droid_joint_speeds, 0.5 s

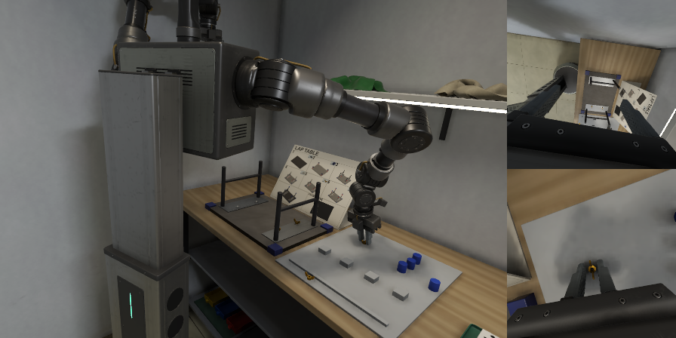R joints 72 55 -123 90 -31 -27 -34, 489 -478 25, 30 -14 -94, -44 -90 0, 22. L joints 159 22 -134 97 -77 59 30, 450 260 644, 0 0 -100, 90 -44 0, 110. Torso joints 878. Base. Camera -601 -594 573, 83 47 -29, 51 -86 6

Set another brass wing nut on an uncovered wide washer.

[0.00, 0.00, 0.00, -0.01, 0.00, 0.00, 0.00, 1.00, 0.00, 0.00, 0.00, 0.00, 0.00, 0.00, 0.00, 0.00, 0.000, 0.000, 0.000, 0.000]
